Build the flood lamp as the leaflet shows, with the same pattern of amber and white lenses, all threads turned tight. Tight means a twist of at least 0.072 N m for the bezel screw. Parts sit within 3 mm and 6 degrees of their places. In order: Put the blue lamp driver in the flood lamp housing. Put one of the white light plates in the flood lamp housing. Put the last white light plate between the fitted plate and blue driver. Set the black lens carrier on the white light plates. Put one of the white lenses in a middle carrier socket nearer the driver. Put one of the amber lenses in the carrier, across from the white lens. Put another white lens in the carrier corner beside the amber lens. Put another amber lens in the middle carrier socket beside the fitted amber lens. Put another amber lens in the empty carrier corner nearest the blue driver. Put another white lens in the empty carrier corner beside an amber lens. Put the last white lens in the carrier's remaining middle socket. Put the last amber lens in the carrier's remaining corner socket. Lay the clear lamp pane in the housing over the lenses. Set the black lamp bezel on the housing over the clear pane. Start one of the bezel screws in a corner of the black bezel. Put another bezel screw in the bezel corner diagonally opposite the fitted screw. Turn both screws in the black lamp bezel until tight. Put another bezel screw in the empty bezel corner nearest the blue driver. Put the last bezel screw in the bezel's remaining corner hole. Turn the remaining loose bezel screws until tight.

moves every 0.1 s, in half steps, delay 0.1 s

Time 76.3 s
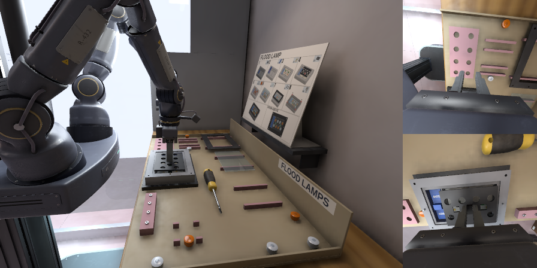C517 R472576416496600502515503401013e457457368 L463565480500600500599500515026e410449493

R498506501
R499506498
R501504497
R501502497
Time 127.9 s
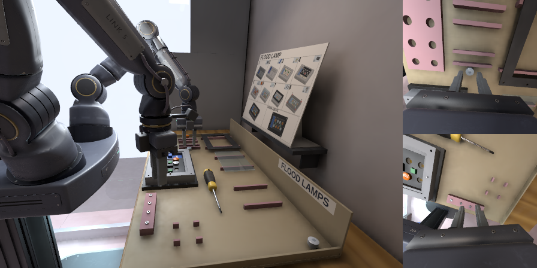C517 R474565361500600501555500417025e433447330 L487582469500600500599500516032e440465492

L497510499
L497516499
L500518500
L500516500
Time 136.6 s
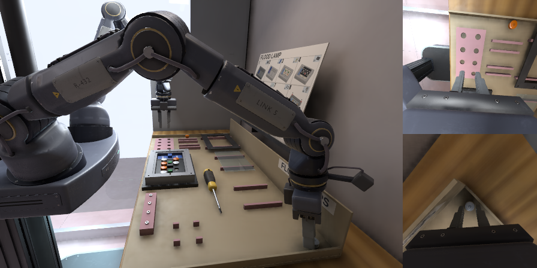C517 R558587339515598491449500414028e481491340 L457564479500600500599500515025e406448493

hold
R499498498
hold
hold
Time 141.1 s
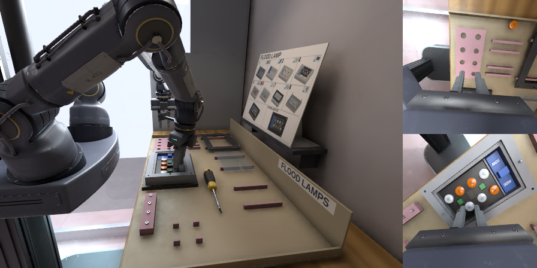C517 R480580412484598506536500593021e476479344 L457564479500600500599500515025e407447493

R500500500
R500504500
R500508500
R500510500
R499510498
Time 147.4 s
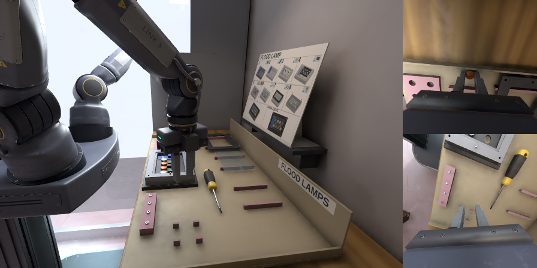C517 R489564363500600500584500555025e444457320 L481585515500600500599500516021e428469509

L499440470
L499448440
L498468410
L499484392
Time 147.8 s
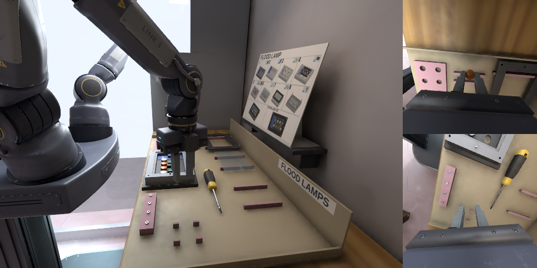C517 R488564363500600500584500555025e444457320 L481575504500600500599500516021e425461503

L498494390
L498496389
L498496389
L499498388
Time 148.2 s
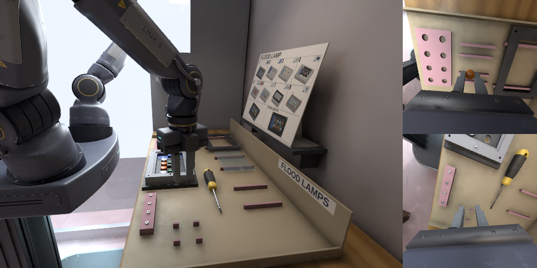C517 R489564363500600500584500555025e444457320 L481574479500600500599500516021e429458495

L498498390
L498498390
L498496390
L498498390500502500500
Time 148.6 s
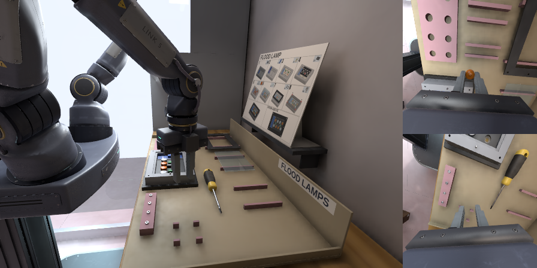C517 R489564363500600500584500555025e444457320 L481574459500600500599500516021e435457485

L498496389
L499498392
L498496390
R498498501 L499498392
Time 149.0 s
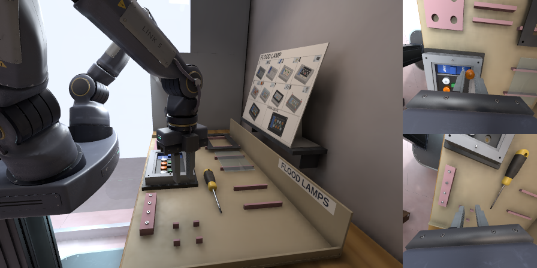C517 R489565363500600500584500555025e444457320 L480573433500600501599500515021e441457473

L498498390
L498498390
L498500395
L499512412
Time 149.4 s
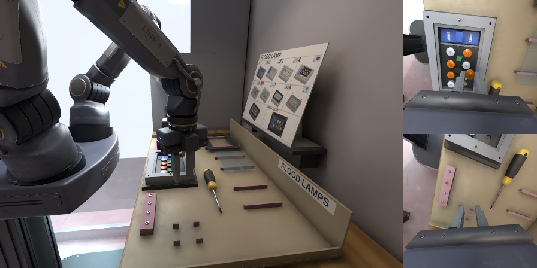C517 R489564363500600500584500555025e444457320 L480574411500600501599500515021e446460458

L497524430
L497530460
L498528486
L500518500
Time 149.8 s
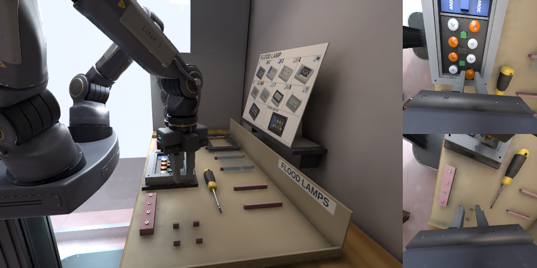C517 R489564362500600500584500555025e444457320 L480579403500600501599500515021e450464449

hold
hold
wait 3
L497500503
hold
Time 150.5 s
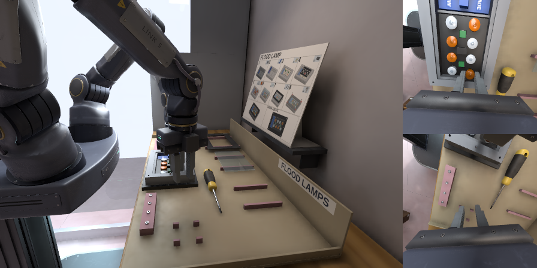C517 R489564363500600500584500555025e444457320 L480580403500600500599500515021e451465449

hold
hold
L498500501
L498504501498500501500
L498506501
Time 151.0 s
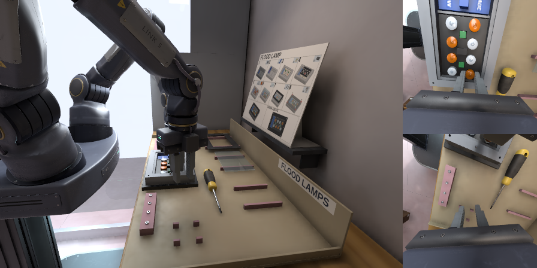C517 R489564363500600500584500555025e444457320 L480580404500600500599500515021e451465449

L499508503
L498508501
L496508502
L496506502
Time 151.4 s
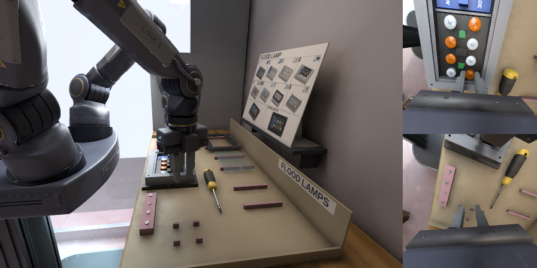C517 R489564363500600500584500555025e444457320 L480582404500600500599500515021e452466449

L498504501
L498502501500500500504
hold
hold
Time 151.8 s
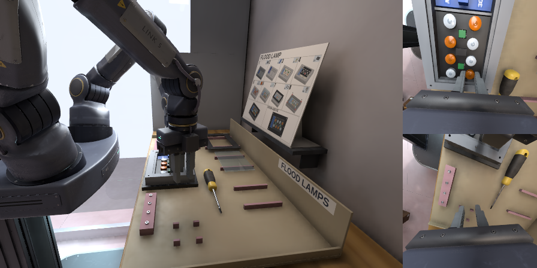C517 R489564363500600500584500555025e444457320 L480583404500600500599500515021e452466449

hold
hold
hold
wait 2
R506490508500502500500 L499482503
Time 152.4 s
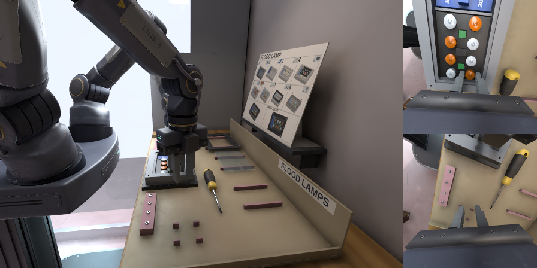C517 R489564363500600500584500555025e444457320 L480583404499600500599501515025e452466449

R515484520500504500505 L502464504499500498505
R534492540500510500500 L512448519
R550506558498514501500 L524444538500500500500
R564520571498518501500 L544458560
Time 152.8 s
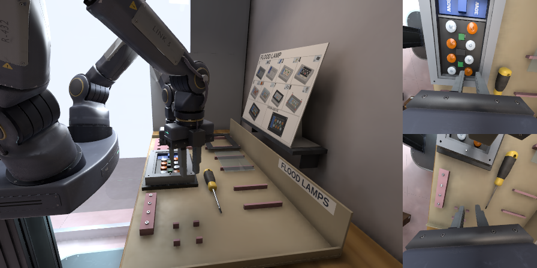C517 R495563369500600500587500549025e451460323 L482574407500600499599500515030e449462454

R570524575500518500500 L554480575
R570526575500520500500 L560494583
R570526575499520498500 L560496583
R570526577499518498500e564556560 L562498583
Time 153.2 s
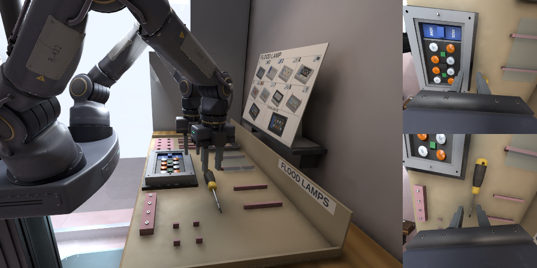C517 R510569385499600500593501537030e467469334 L495571423500600499599501515030e450464465

R570526577501518497500 L563498585
R570526575502518499500 L562500583
R570526575499520498500 L562498583
R566526572499518498500 L563500585
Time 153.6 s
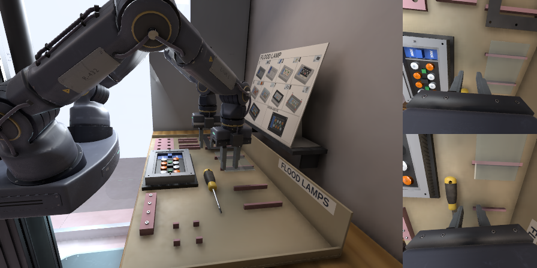C517 R526575400499600500597501524030e478482348 L509571440500600499599500515030e452469474

R559524564501516497500 L563500585
R542524545502512499500 L562500583
R524520527 L559504580
R511512511499504498500 L552520569
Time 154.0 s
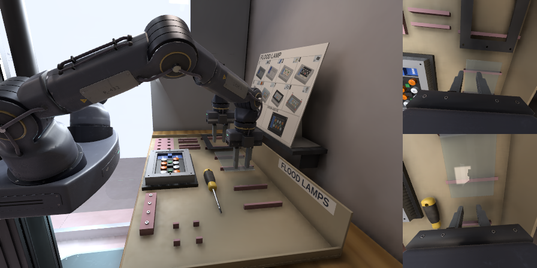C517 R535580410499600500599501516030e483492360 L522572457499600499599501515030e456476480

L542536556
L521540530
L507536512
L499520498
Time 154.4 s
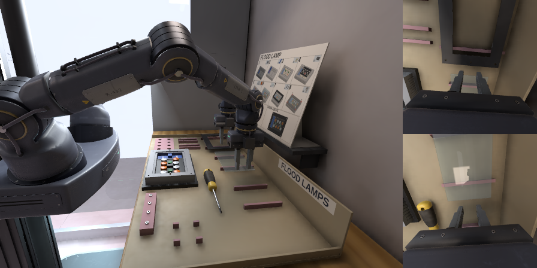C517 R536581411500600500599500515030e483492361 L528580465500600499599501515030e460484482

hold
hold
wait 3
L498498496
hold
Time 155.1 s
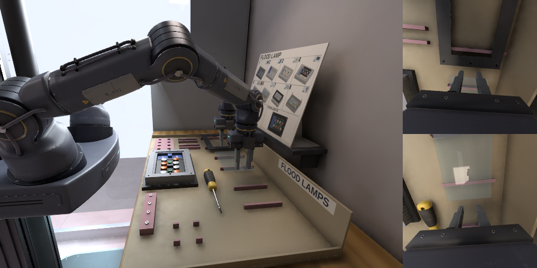C517 R536581411500600500599500515030e483492361 L528580465500600499599500515030e460485481

hold
hold
R498506501 L498508496
R500514504500498500500 L498516494502500499500
R500518506 L500520494
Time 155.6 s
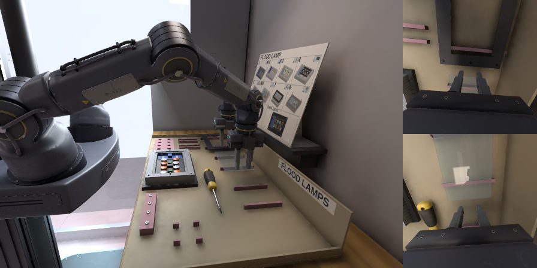C517 R536582411500600500599500515030e483493361 L528582464500600500599500515030e461486481

R500518504 L498516496
R498514501 L499514498
R498510501 L497510499
R497504503 L498504496
